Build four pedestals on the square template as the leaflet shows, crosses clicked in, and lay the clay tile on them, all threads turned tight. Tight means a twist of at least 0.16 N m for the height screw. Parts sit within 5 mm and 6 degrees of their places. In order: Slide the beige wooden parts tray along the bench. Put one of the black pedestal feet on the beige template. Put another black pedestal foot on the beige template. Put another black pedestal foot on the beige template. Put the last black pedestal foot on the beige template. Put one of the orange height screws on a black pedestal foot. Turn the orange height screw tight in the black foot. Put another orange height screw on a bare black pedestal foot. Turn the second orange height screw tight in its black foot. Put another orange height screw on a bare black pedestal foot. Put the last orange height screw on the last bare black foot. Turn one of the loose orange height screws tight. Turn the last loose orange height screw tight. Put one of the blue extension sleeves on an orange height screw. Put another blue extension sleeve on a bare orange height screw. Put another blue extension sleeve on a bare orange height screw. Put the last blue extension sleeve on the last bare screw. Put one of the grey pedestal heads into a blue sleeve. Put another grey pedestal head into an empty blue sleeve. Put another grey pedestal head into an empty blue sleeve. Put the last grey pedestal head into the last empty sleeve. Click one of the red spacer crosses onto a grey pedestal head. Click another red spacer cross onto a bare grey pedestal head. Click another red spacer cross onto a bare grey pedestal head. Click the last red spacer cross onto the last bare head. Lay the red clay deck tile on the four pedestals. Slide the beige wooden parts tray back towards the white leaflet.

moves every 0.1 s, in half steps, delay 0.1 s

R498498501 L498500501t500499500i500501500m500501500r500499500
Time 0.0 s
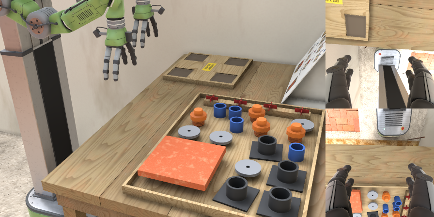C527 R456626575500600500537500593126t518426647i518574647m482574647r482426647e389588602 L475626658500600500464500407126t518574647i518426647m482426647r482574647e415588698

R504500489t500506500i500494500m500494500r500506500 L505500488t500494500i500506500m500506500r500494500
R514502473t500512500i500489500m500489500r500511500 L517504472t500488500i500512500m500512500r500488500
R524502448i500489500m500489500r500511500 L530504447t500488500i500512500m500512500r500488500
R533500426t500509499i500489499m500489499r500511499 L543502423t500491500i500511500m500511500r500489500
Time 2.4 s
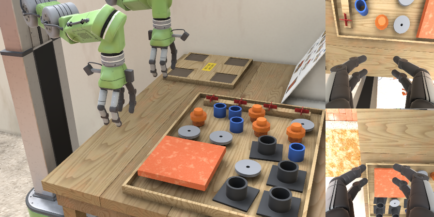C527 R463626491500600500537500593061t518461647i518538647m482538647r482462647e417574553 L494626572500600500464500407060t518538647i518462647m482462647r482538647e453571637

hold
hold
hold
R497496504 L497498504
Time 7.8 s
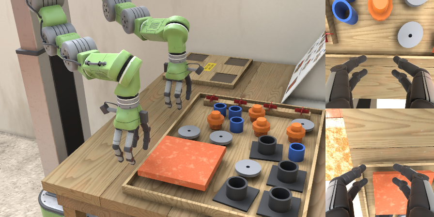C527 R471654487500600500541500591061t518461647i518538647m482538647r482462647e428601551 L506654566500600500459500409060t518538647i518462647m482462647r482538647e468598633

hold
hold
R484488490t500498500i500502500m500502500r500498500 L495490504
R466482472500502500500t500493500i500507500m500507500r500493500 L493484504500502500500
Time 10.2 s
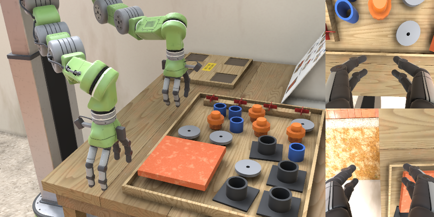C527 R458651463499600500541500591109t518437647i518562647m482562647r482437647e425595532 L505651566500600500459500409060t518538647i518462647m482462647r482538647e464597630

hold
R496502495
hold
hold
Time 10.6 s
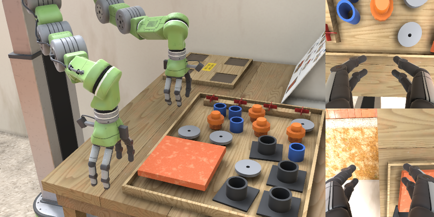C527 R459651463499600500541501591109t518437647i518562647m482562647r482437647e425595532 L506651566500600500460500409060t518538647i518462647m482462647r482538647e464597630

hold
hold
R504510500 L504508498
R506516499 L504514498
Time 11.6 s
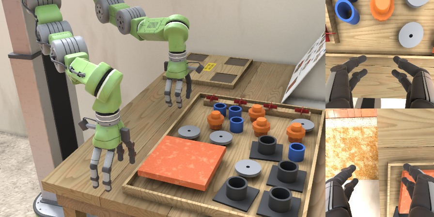C527 R460653463499600500541501591109t518437647i518562647m482562647r482437647e426595531 L506653566500600500460500409060t518538647i518462647m482462647r482538647e464598630

hold
hold
L501502497
R503506496 L502504495
R502508495
L502504495
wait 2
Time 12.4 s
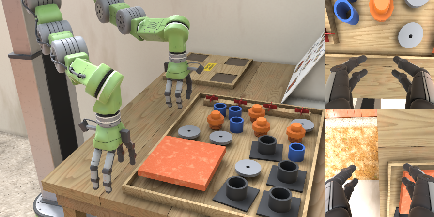C527 R460654463499600500541500591109t518437647i518562647m482562647r482437647e426595531 L506654566500600500460500409060t518538647i518462647m482462647r482538647e465598629

hold
R499524498 L500522500
R496544497 L500544500
R496552497 L499554498
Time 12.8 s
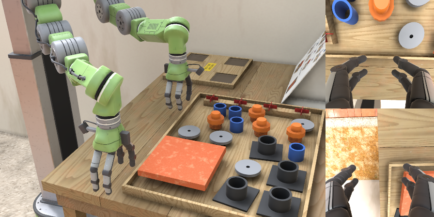C527 R460656463499600500541500591109t518437647i518562647m482562647r482437647e426596531 L506656566500600500460500409060t518538647i518462647m482462647r482538647e465598629

R501548497 L501548497
R502544499 L501544497
R501540497 L502540499
R501532497 L502532499
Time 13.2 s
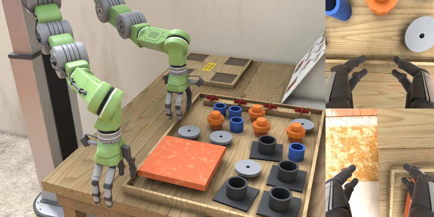C527 R460666463499600500541500591109t518437647i518562647m482562647r482437647e426600531 L506666566500600500459500409060t518538647i518462647m482462647r482538647e464602630

R499526498 L500526500
R495516503 L494514501
R486508507 L485506505
R476502510 L476502510
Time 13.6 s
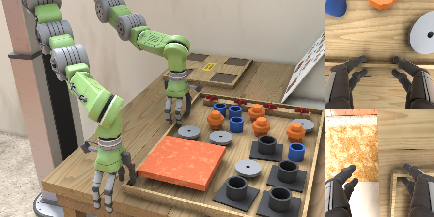C527 R459670463499600500541500591109t518437647i518562647m482562647r482437647e425602531 L505670566500600500460500409060t518538647i518462647m482462647r482538647e464604630

R468500511 L469502513
R450502520m500501499 L450502520
R434502528 L432502529i500499500
R422502532m500501499 L418502533501500502500
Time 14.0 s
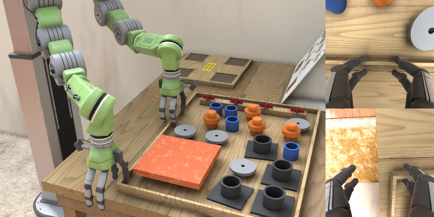C527 R452670466499600499542501591109t518437647i518562647m482562647r482437647e421607536 L499670569501600500459500409060t519538647i518462647m482462647r482538647e459610634

R419502531 L416502532
R420500532 L417502532
R420500532 L418502533
R420500532 L419502535t499501499
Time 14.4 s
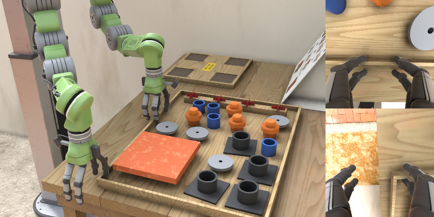C527 R437670473500600499542501591109t518437647i518562647m482563646r482437647e412615544 L484670576501600499459500409060t519538647i518461647m482462647r482538647e450618643

R421500534 L417502536
R423500533 L417502534i500499500
R422500532 L418502533
R426500530m500501500 L422502532
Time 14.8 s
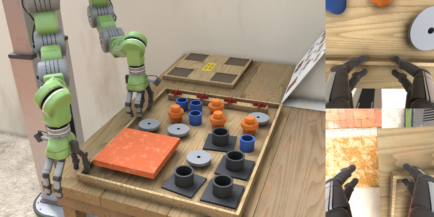C527 R422670480500600499542501591109t518437647i518562647m482563646r482437647e404619553 L468670583501600499459500409061t519538646i518462647m482462647r482538647e441623652

R429500528 L427502529
R443500524 L441502525
R457502517 L455500518
R477502507 L473502509t499500501
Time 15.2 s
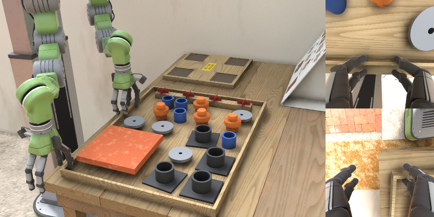C527 R409670486500600499542501591109t518437647i518562647m482563647r482437647e399622560 L456670589501600499459500409061t518539646i518462647m482462647r482538647e435626660

hold
Li500499500
L496502500
hold
B499500500
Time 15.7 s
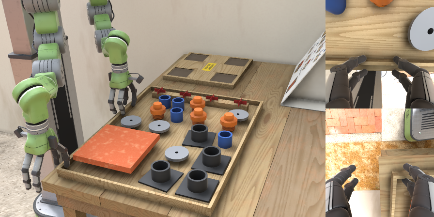C527 R407670486499600500542501591109t518437647i518562647m482563647r482437647e398622561 L454670589500600500459500409061t518538647i518461647m482462647r482538647e433626661

R499500498 Lt500501500 B497500500
B495501500
B492501500
B490501499
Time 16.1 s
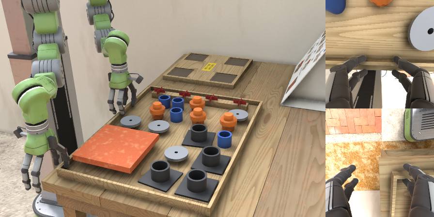C527 R407670486499600500542500591109t518437647i518562647m482564646r482437647e397622561 L454670589500600500459500409061t518538647i518461647m482462647r482538647e433626661

B488501499
Rm500499501 Lt499502500 B489501498
Li500501500 B490501498
B492501499
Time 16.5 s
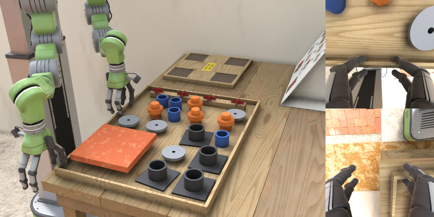C527 R404670488500600500543500590109t518437647i518562647m482564647r482437647e394621563 L451670591500600500459500409061t519538647i518461647m482462647r482538647e429626663

hold
Rm500498500
hold
hold
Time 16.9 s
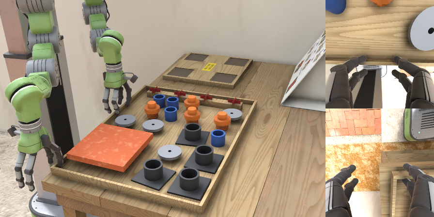C527 R402670489499600500543500590109t518437647i518562647m482563647r482437647e392622564 L449670592500600500459500409061t518539647i518461647m482462647r482538647e427626664

hold
R498498496500500500500 L502498495500500500500
R499496489 L505498488
R500492491 L504494489
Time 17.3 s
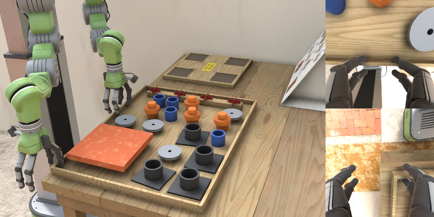C527 R402670488499600500543500590109t518437647i518562647m482563647r482437647e392621563 L449670591500600500459500409062t518539647i518461647m482462647r482538647e428626663

R501490497m500499500 L503488496t501499500
R501476502 L501476502
R499460503m500501500 L500462504
R499438503m500501500 L499442503
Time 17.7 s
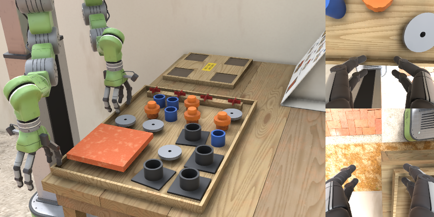C527 R402667487499600500542500591109t518437647i518562647m482562647r482437647e392620562 L450667589500600500459500409061t518539647i518461647m482462647r482538647e428624662

R503428501t500503500i500499500m500498500r500502500 L501428502
R514434493500502500500t500508500i500493500m500491500r500507500 L515434504500496500500
R531452482500504500500t500512500i500490500m500489500r500511500 L534452506500490500500
R554472469500508500500t500510500i500490500m500489500r500511500 L555474509500484500500
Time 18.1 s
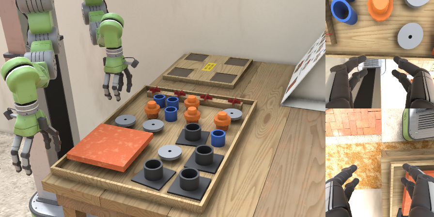C527 R404654486499600500543500590101t518442647i518559647m482558647r482441647e393613560 L452654590500600500461500408061t519539647i518461647m482462647r482538647e429617660

R575490461500510500500t500507500i500490500m500489500r500511500 L573490513500480500500
R587498460500510500500t500504500i500489500m500488500r500511500 L585498519500478500500
R597498461499510498500t500504500i500489500m500489500r500511500 L589498523500476500500
R600498464499512498500t500506500i500490500m500495500r500504500 L590498529500476500500
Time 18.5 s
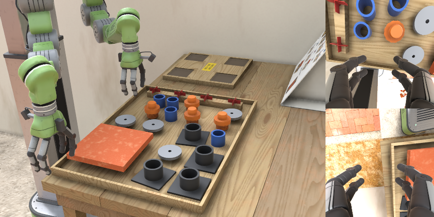C527 R420652477499600501549500587079t518451647i518546647m482544647r482454647e399609550 L467652592500600500475499403061t519539647i518461647m482462647r482538647e435614659

R603496470497512499500t500507500i500496500m500496500r500504500 L590498534499476498500
R608496474497512499500t500508500i500497500r500503500 L589498537501476497500
R612498479497512499500t500508499i500482497m500481497r500519497e536490478 L586500540501476497500e533466508
R609498482497512499500t500501500i500498500m500499500r500502500e564468467 L584500544500476500500
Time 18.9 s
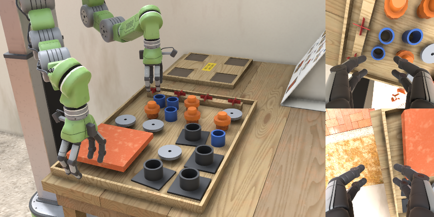C527 R442652471499600501556500583064t518459647i518540647m482539647r482460647e411605541 L487652599500600500492500400061t519539647i518461647m482462647r482538647e443613659

R603498487499510498500t500507499i500492499m500492499r500508499e558454474 L575498544499478498500
R584498494499508498500t500499500i500508501m500508501r500493501 L559498538499482498500
R562498499498506496500 L542498531499488498500
R532496502 L522496518
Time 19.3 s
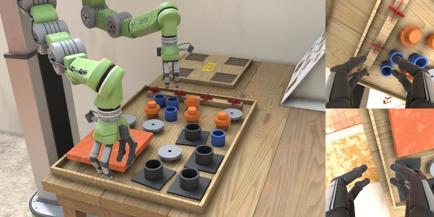C527 R462652468498600501562500579055t518464646i518534647m482534646r482466646e423597535 L501652607500600499507499400061t519539647i518461647m482462647r482538647e449609661

Rt500499500i500503500r500497500 L504498509502498499500
hold
hold
hold
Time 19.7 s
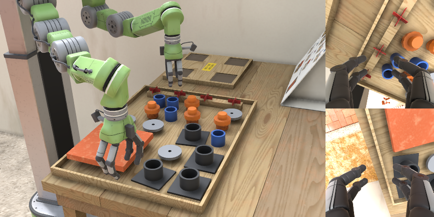C527 R464652468500600500562500578061t518461646i518538647m482538647r482462647e425595534 L503652608500600500509500400061t519539647i518461647m482462647r482538647e450609661

hold
L499498503
R496494506 L497496504
hold
hold
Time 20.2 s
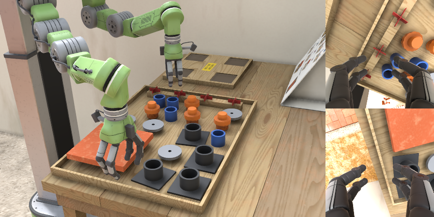C527 R465652468500600500562500578061t518461646i518538647m482538647r482462647e425596534 L503651608500600500508500400061t519539647i518461647m482462647r482538647e450609661

hold
hold
hold
B498497504
B497492509
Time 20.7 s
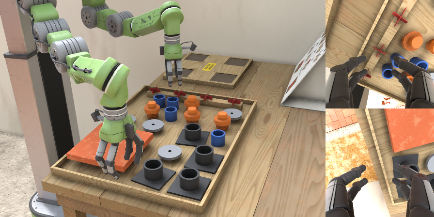C527 R464652468500600500562500578061t518461646i518538647m482538647r482462647e425596534 L503651608500600500508500400061t519539647i518461647m482462647r482538647e450609661

L497498504 B497491511
hold
B499498502
B499499501
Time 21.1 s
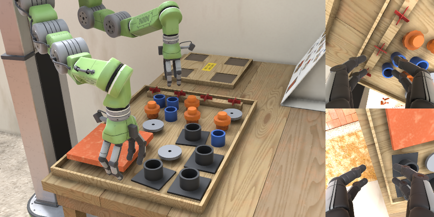C527 R466652467500600501561500579061t518461646i518538647m482538647r482462647e426596533 L502651608500600500511500401061t519539647i518461647m482462647r482538647e448609661

R502494508498500501500 B499498503
R498496505 B499497504
B499495505
B498495506
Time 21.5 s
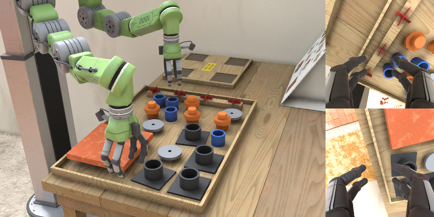C527 R468651468499600500560501580061t518461646i518538647m482538647r482462647e426596533 L502651610500600500512500401061t519539647i518461647m482462647r482538647e447609661

B498494507
B497493508
B497492509
B497492509
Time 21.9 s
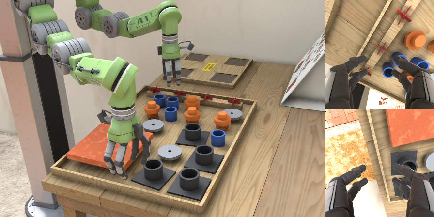C527 R470651467500600500558500581061t518461646i518538647m482538647r482462647e427596532 L501651609500600500514500401061t519539647i518461647m482462647r482538647e445609660

B497492510
B497491511
B497491511
B497490511
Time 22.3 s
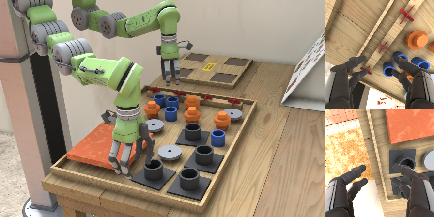C527 R473651467500600500556500583061t518461646i518538647m482538647r482462647e428596530 L500651610500600500517500401061t519539647i518461647m482462647r482538647e443609659

B496490512
B496489513
B496489513
B497489512
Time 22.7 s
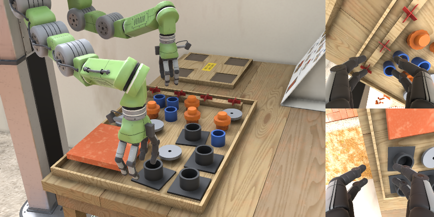C527 R476651467500600500553500585061t518461646i518538647m482538647r482462647e429596528 L498651611500600500520500402061t519539647i518461647m482462647r482538647e440609657

B496490512
B496490512
B496490513
B497490512
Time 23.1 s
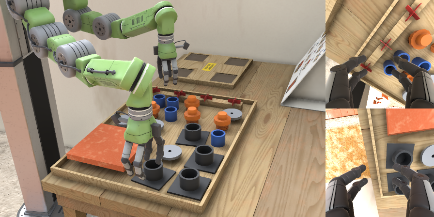C527 R480652466499600500550500587061t518461646i518538647m482538647r482462647e431596526 L497651611500600500524500403061t519539647i518461647m482462647r482538647e437609655

B497490512
B497491511
B497491510
B497492509
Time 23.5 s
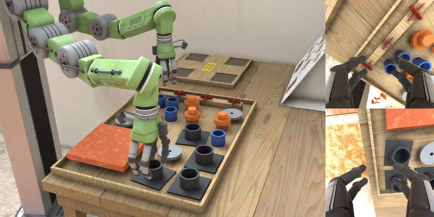C527 R484652466500600500547500588061t518461646i518538647m482538647r482462647e433596525 L496651611500600500527500404061t519539647i518461647m482462647r482538647e434609654

B497492509
B497493508
B498494507
B498495506
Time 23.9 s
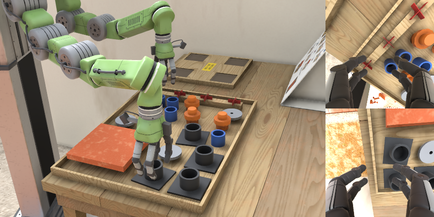C527 R486651466500600500545500589061t518461646i518538647m482538647r482462647e434596523 L494651612500600500529500404061t519539647i518461647m482462647r482538647e432609652

B499496506
B499496505
B499497503
B499498502
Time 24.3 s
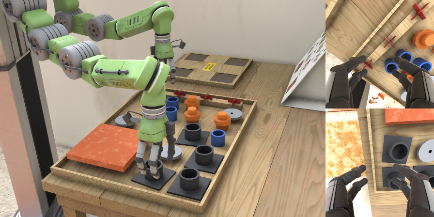C527 R488651466499600500543500590061t518461646i518538647m482538647r482462647e435596522 L494651612500600500531500405061t519539647i518461647m482462647r482538647e430609652

hold
hold
hold
hold
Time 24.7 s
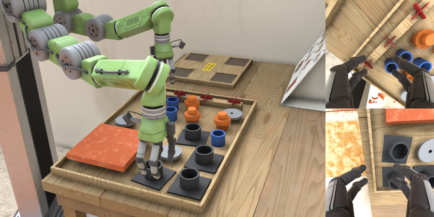C527 R488651466500600500543500590061t518461646i518538647m482538647r482462647e435596522 L494651612500600500531500405061t519539647i518461647m482462647r482538647e430609651

hold
hold
hold
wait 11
L511500517500496500500
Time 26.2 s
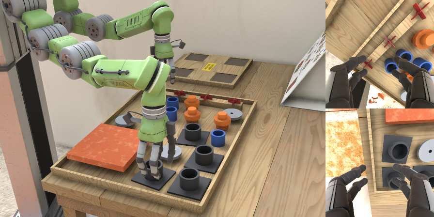C527 R488651466500600500543500590061t518461646i518538647m482538647r482462647e435596522 L494651612500600500531500405061t519539647i518461647m482462647r482538647e430609651

L527502536500490500500
L543502557500482500500
L554500574500478500500
L559500589500476500500
